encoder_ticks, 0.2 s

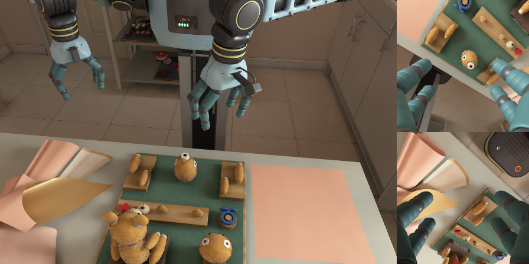R joints 135 74 -123 126 -75 91 99, 373 -280 254, -1 0 -100, -64 76 0, 70, tips 19 -42 131, 19 44 131, -19 44 131, -19 -44 131. L joints 119 26 -110 86 -59 84 2, 491 78 292, -4 -8 -100, 61 -79 4, 69, tips 19 42 131, 19 -44 131, -19 -44 131, -19 44 131. Torso joints 675. Base. Camera 991 93 676, -75 -9 -66, -11 99 0
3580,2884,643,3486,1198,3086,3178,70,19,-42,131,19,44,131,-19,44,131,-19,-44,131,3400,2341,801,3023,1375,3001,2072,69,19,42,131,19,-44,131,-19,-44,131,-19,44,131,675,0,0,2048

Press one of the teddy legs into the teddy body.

3522,2841,649,3479,1179,3031,2914,50,19,-31,131,19,33,131,-19,33,131,-19,-33,131,3396,2339,745,3124,1383,2861,2400,61,19,38,131,19,-40,131,-19,-40,131,-19,40,131,675,0,0,2048
